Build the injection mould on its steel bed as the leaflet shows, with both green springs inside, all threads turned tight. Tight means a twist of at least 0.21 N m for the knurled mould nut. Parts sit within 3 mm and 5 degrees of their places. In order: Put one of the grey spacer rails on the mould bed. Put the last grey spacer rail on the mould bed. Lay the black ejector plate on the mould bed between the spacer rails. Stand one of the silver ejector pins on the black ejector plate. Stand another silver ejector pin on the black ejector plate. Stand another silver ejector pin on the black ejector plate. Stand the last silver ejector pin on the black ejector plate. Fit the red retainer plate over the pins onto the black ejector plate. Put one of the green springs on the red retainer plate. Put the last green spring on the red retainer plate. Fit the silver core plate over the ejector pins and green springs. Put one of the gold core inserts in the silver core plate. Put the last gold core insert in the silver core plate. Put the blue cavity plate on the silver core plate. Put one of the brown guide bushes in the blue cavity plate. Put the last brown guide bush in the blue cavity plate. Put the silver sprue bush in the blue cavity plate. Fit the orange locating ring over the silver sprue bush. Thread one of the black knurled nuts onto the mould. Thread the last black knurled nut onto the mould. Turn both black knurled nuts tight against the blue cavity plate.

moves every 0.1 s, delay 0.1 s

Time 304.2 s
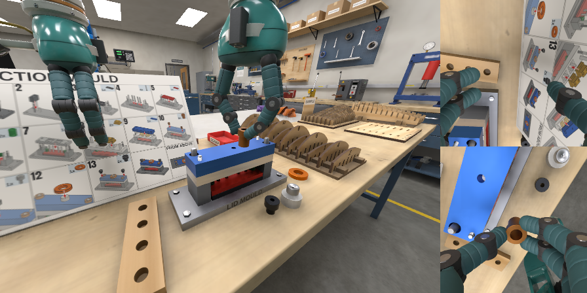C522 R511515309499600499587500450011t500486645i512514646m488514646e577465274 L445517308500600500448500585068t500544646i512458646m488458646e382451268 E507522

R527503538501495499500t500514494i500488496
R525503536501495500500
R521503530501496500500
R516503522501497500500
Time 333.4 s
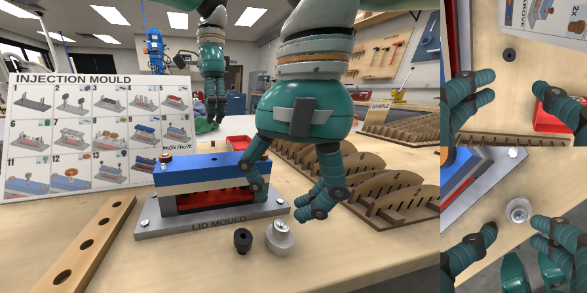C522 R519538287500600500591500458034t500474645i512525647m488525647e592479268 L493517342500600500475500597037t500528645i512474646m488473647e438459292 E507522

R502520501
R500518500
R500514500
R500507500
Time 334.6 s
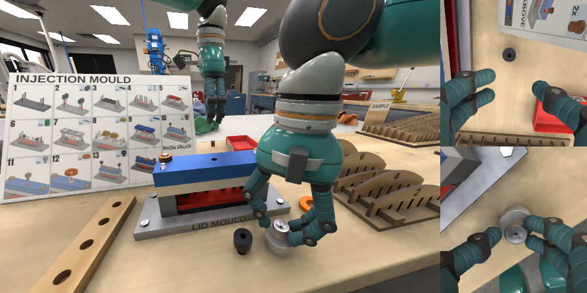C522 R520547287500600500590500457020t500481645i512518647m488518646e592483267 L493517342500600500475500597037t500528645i512474646m488473647e438459292 E507522

Rt500505500i500495500m500495500
Rt500499500i500500499m500495500
Rt500504498i500497498m500498499
Rt500510496i500492497m500495497
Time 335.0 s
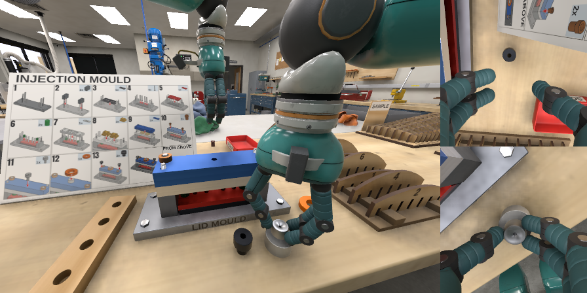C522 R520547287500600500590500457017t500481646i512516646m488515647e592483267 L493517342500600500475500597037t500528645i512474646m488473647e438459292 E507522

Rt500515494i500490496m500492496
Rt500511496i500492497m500493497
R500499500 L500502500
R500491500i500492498 L500511499
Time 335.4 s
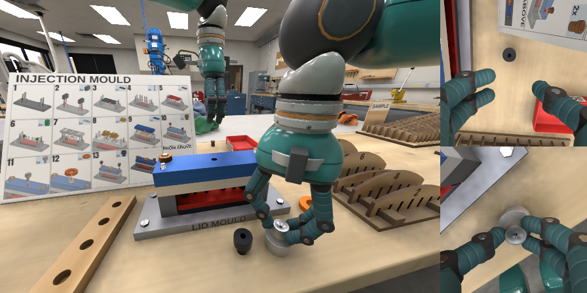C522 R520547287500600500590500457015t500484645i512515646m488515646e592483267 L493517342500600500475500597037t500528645i512474646m488473647e438460292 E507522

R500481500i500491497 L501523499
R500470500t500510496m500492497 L500535498
R500463500t500511496i500490497 L500539498
R499457500t500513495i500489496m500490496 L500535498
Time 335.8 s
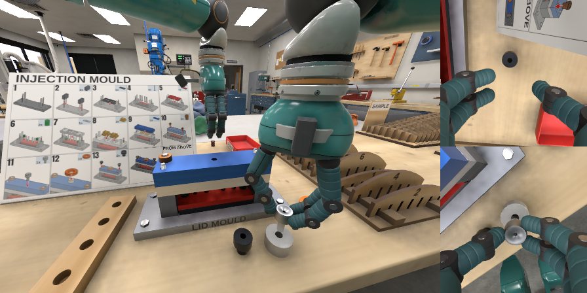C522 R520535287500600500590500457015t500484645i512515646m488515646e593477268 L494530341500600500475500597037t500528645i512474646m488473647e437466292 E507522

R500456500 L500525499
R500464500i500489496 L500513499
R500474500
R500487500
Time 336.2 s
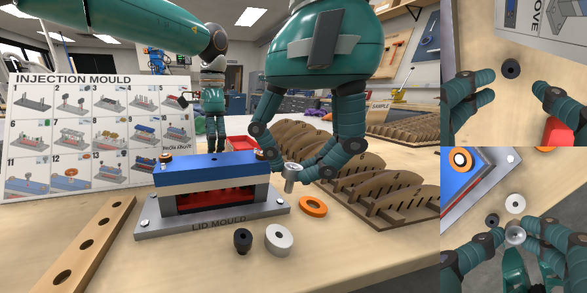C522 R520520287500600500590500457014t500484645i512515646m488515646e592468268 L494537341500600500475500597037t500528645i512474646m488473647e437470293 E507522

R500496500
hold
hold
L500509500
L500519500
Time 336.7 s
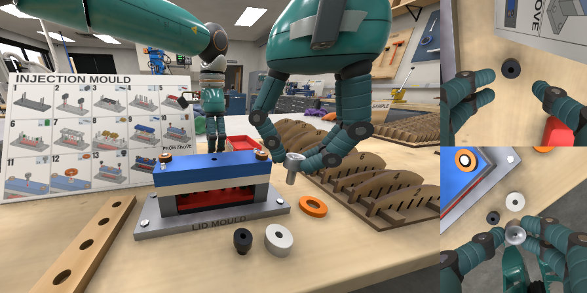C522 R520519287500600500590500457014t500484645i512515646m488515646e592467268 L494537341500600500475500597037t500528645i512474646m488473647e437470293 E507522

L499524499
L499523500
L500519500
L500515500
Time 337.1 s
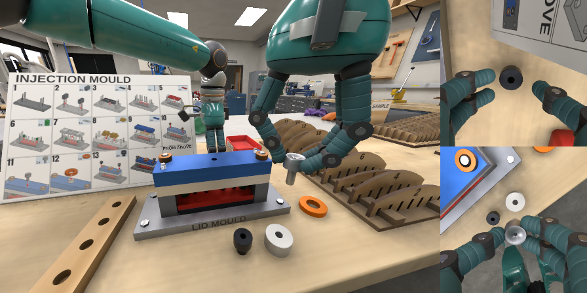C522 R520519287500600500590500457014t500484645i512515646m488515646e592468268 L494547340500600500474500597037t500528645i512474646m488473647e438476292 E507522

L500508500
hold
hold
Lt500496500i500503500m500504500
Lt500495500i500504500m500505500
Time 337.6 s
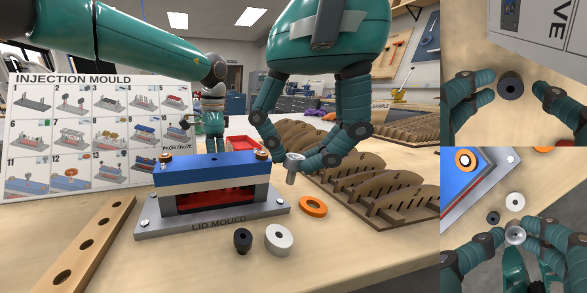C522 R520519287500600500590500457014t500484645i512515646m488515646e592468268 L494550341500600500474500597037t500528645i512474646m488473647e438477292 E507522

hold
Lt500495500i500504500m500505500
Lt500495500i500504500m500505500
Lt500495500m500505500
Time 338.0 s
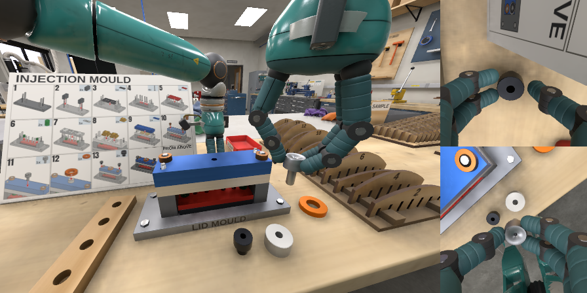C522 R520519287500600500590500457014t500484645i512515646m488515646e592468268 L494550340500600500474500597027t500522645i512478646m488478647e438477292 E507522

Lt500495500i500504500m500505500
Lt500495500m500505500
Lt500499500i500500501m500501500
Lt500491496i500506498m500507497
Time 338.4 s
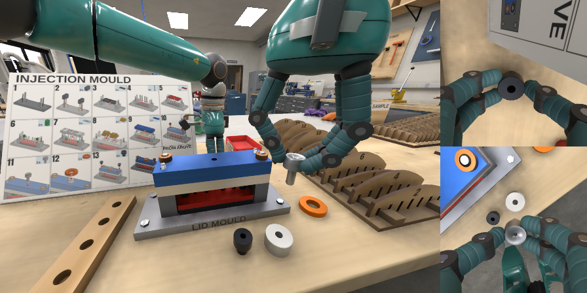C522 R520519287500600500590500457014t500484645i512515646m488515646e592468268 L494550340500600500474500597020t500518646i512480646m488482647e438477292 E507522

Lt500483492i500513495m500514494
Lt500478489i500518493m500519492
L500498500
L500487500t500479490
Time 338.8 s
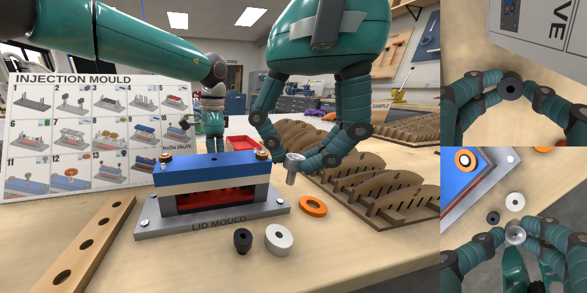C522 R520519287500600500590500457014t500484645i512515646m488515646e592468268 L494550340500600500474500597016t500516644i512482646m488483646e438477292 E507522

L500474500m500518493
L500461500
L500454500
L501449500
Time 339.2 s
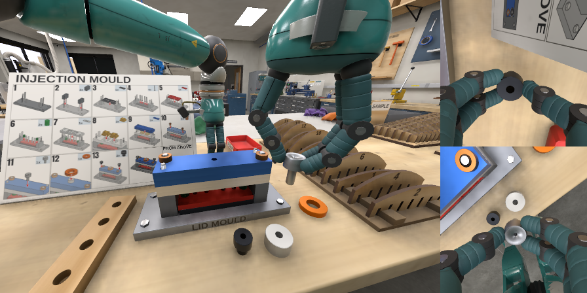C522 R520519287500600500590500457014t500484645i512515646m488515646e592467268 L493537341500600500475500597016t500516644i512482646m488483646e437469293 E507522

L499448498
L493453493500497500500
L485461486500493500500
L473478476500489500500
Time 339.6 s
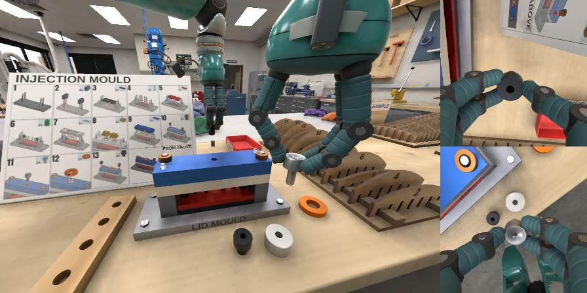C522 R520519287500600500590500457014t500484645i512515646m488515646e592468268 L491517339500600501472499596016t500516644i512482646m488483646e431458291 E507522

R498499501 L464493468499486500500
R490495507 L461500466499484499500e448491487
R480491515500501499500 L460500465499483499500
R469489524500502499500 L460500464499483500500
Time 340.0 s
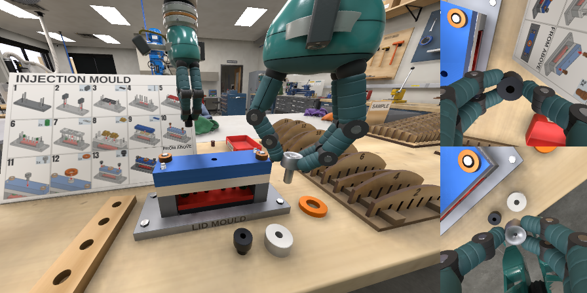C522 R517518289500600500590500457014t500484645i512515646m488515646e587466270 L477513325500600501452499588016t500516644i512482646m488483646e409453286 E507522

R462491530500503499500 L460501465499483500500
R459494533501503499500 L460501465499483500500
R461498531501502499500 L461501465499483500500
R471504522501502499500 L462500466499484500500
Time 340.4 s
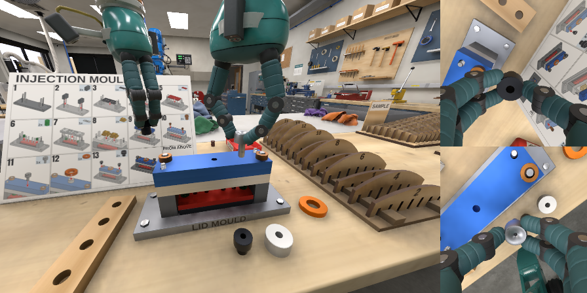C522 R502515302502600500588498453014t500484645i512515646m488515646e568464276 L459513310500600501432500573016t500516644i512482646m488483646e390451275 E507522

R483508514 L465500468499485500500
R493507506 L472500474499488500500
L481500482499492500500
L490500491500496500500
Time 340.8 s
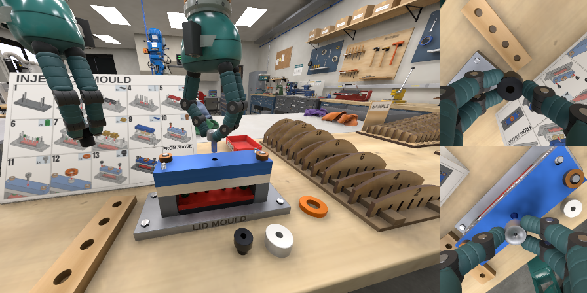C522 R495517307503600500588498452014t500484645i512515646m488515646e562465277 L445513298500600500418500558016t500516644i512482646m488483646e378450263 E507522

hold
L500500500499500501500
hold
hold
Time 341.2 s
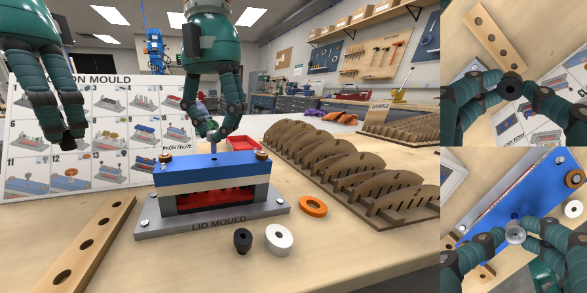C522 R495517307503600501588498452014t500484645i512515646m488515646e562465277 L444513296500600500417500556016t500516644i512482646m488483646e377450263 E507522

R501505501
R501511502499500500500
R501512502
R500508501
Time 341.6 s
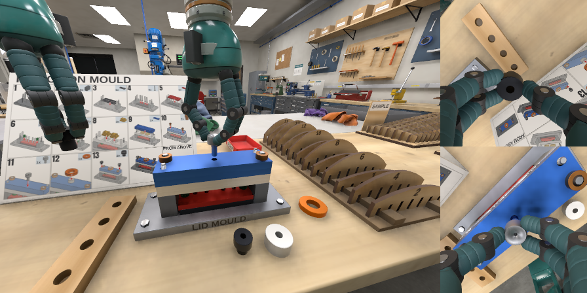C522 R495520308503600500588498452014t500484645i512515646m488515646e562467277 L444513296500600500417500556016t500516644i512482646m488483646e377450263 E507522

R500504500
hold
hold
hold
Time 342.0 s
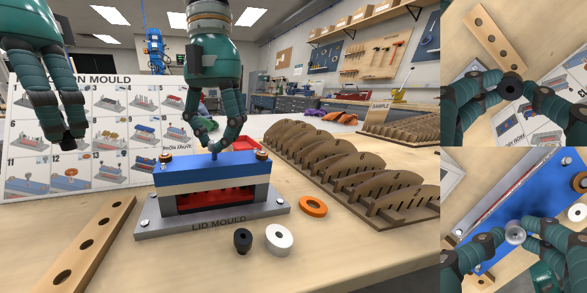C522 R495522308503600500588498452014t500484645i512515646m488515646e562468277 L444513296500600500417500556016t500516644i512482646m488483646e377449263 E507522

R500506500
R500512500
R500512500
R500508500 Lt500480491i500517493
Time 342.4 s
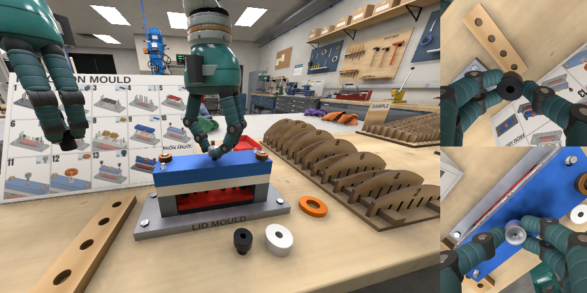C522 R495526308503600500588498452014t500484645i512515646m488515646e562470277 L444513296500600500417500556016t500516644i512482646m488483646e377449263 E507522

R500505500
hold
hold
Rt500510496i500492497m500492497
Rt500503499i500497499m500497499
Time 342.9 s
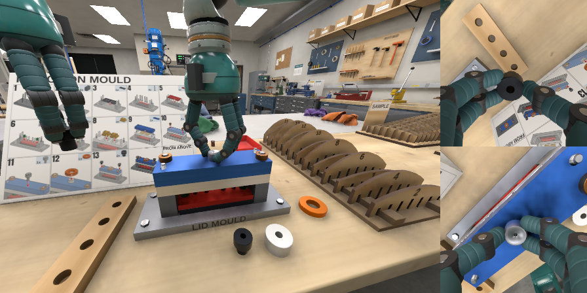C522 R495527308503600500588498452014t500484645i512515646m488515646e562470277 L444513296500600500417500556016t500516644i512482646m488483646e377450263 E507522

Rt500499500i500501500m500501500
Rt500498500i500502500m500502500
Rt500497500i500503500m500503500
Rt500496500i500504500m500504500
Rt500486500i500514500m500513500
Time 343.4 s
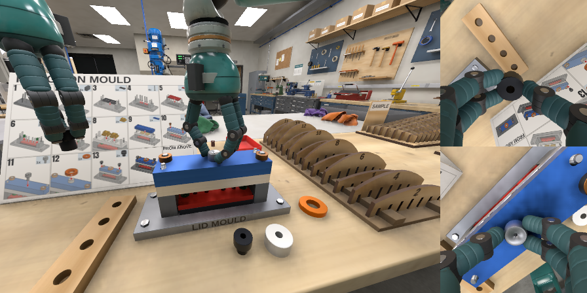C522 R495527308503600500588498452019t500482645i512518646m488518646e562470277 L444513296500600500417500556016t500516644i512482646m488483646e377450263 E507522

Rt500475500i500520500m500521500
R500500500t500473499m500518500
Rt500477499m500511500
Rt500492500
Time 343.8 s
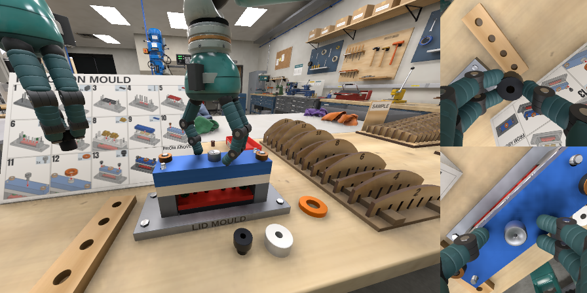C522 R495527308503600500588498452061t500457645i512536647m488536646e562470277 L444513296500600500417500556016t500516644i512482646m488483646e377450263 E507522

Rt500504501
Rt500509501
hold
hold
